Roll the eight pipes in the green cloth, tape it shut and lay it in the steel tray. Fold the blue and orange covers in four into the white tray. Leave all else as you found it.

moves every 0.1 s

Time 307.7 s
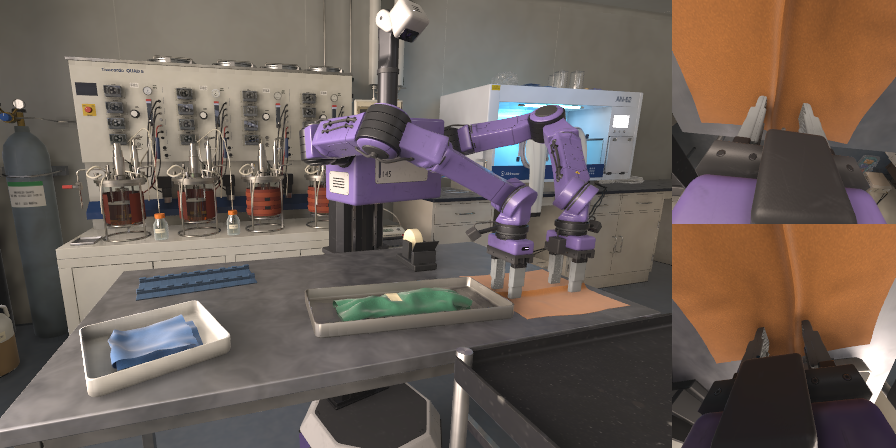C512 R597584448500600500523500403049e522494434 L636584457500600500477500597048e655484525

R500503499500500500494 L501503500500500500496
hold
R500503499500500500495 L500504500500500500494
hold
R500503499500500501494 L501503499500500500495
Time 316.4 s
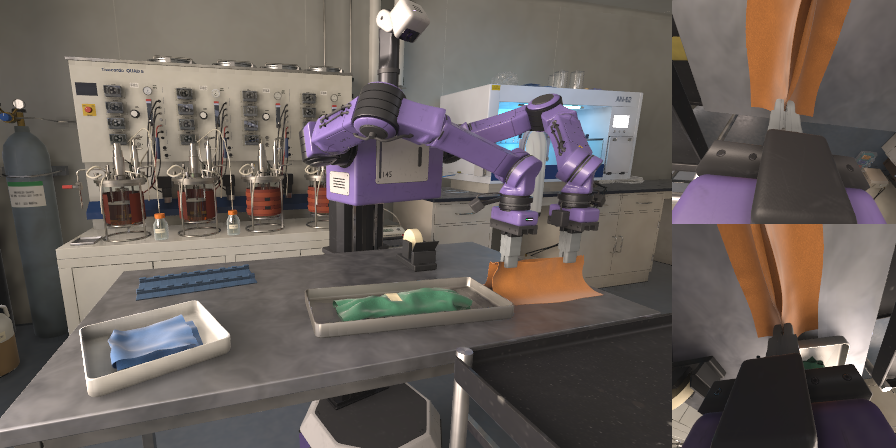C512 R597567448500600500523500403002e520484434 L636567457500600500477500597003e654476529

R500469500e495483502 L500469500
R500469500e496485502 L500470500
R500470500e496486502 L500471500
R500475500 L500475500
R500481500 L500480500
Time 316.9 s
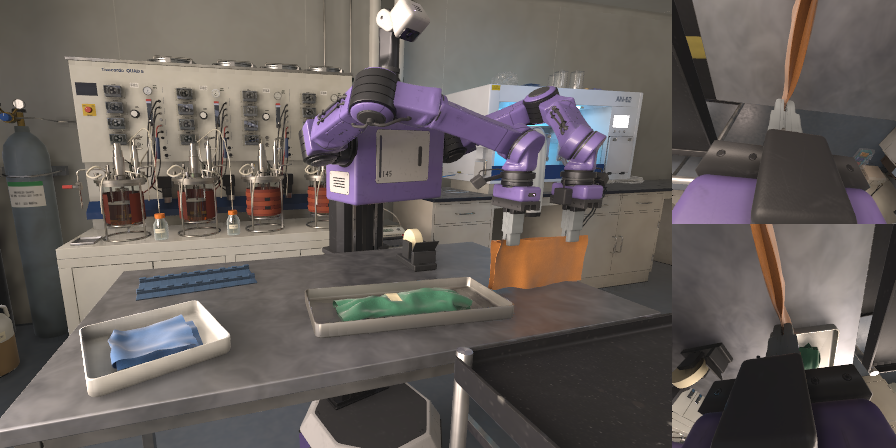C512 R597554448500600500523500403002e517477435 L636555457500600500477500597003e654470533

R500489500 L500488500
hold
R500499500
hold
hold
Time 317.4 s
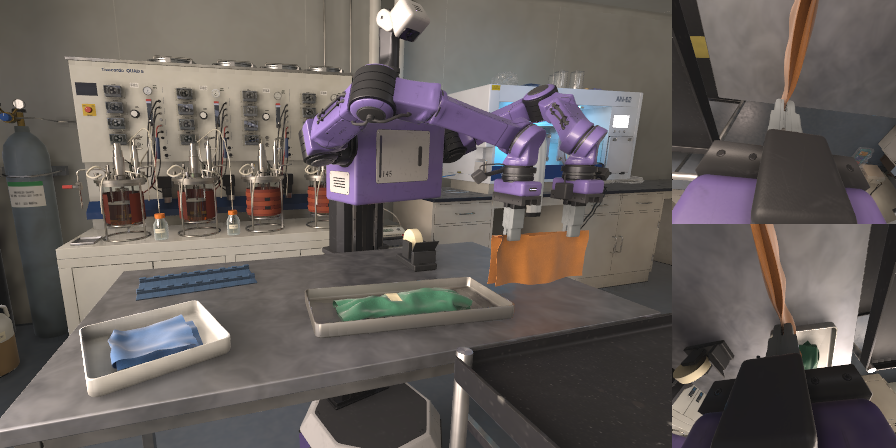C512 R597552448500600500523501403002e517476435 L636552456500600500477500597003e653469533

hold
hold
hold
hold
hold
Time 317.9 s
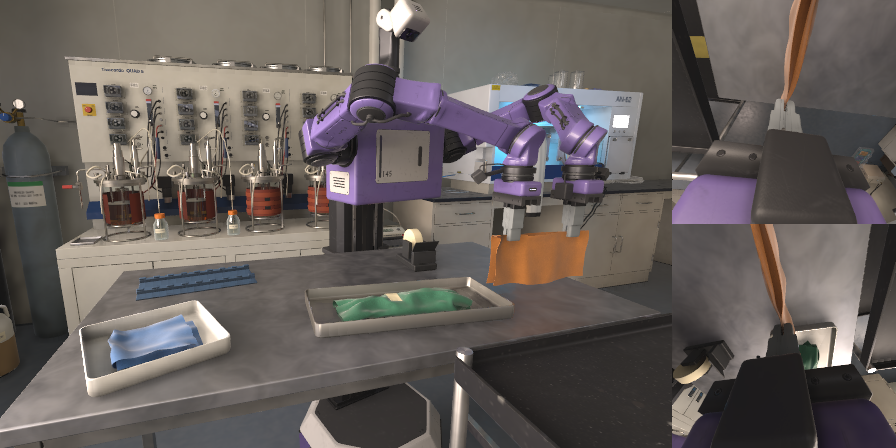C512 R597552448500600500523500403002e517476435 L636552457500600500477500597003e653469533

R499503503 L499503502
R498507506 L498507506e504505505
R497512511 L497512511
R496515515499500500500 L496515515
R495516518 L496516518499500500500
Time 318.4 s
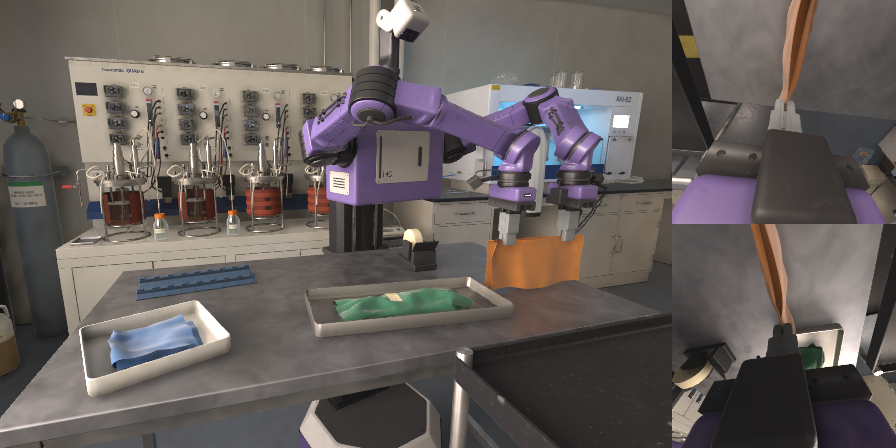C512 R596556450500600500523500403002e518476435 L636556459500600500477500597003e655470535

R495515521 L494515520
R494513523498500499500e504500502 L494513522498500500500
R494512525e505499503 L494512524
R493512525498500499500e506500503 L494512525498500500500
R494512525498500500500e507499504 L494512525498500499500
